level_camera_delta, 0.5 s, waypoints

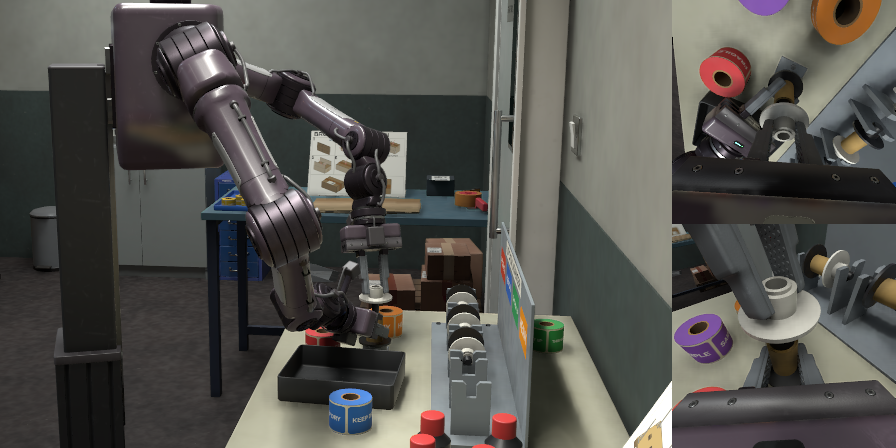R 78 564 1697, 53 45 72, 81 -1 -59, 31. L 78 479 1700, 9 94 -34, 97 0 24, 27. Base. Camera 614, 0 20 98, 100 0 0

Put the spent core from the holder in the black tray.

R500501500500500500497 L477442542500500500475 B500500500
